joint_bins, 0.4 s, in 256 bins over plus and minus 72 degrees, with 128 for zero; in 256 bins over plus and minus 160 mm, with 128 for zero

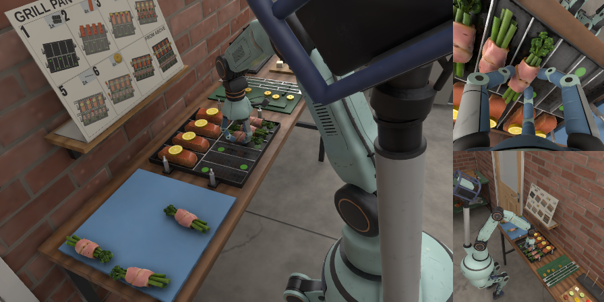R joints 37 15 102 7 55 -125, 364 -275 42, -2 -1 -100, 9 100 -1, 38, tips 0 -33 147, 20 13 147, -21 12 147. Torso joints 147. Base. Camera 24 550 692, 34 -71 -62, -93 -36 -10

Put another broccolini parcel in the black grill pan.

128 129 129 128 126 128 42 128 127 129 130 128 128 127 129 128 128 128 128 128
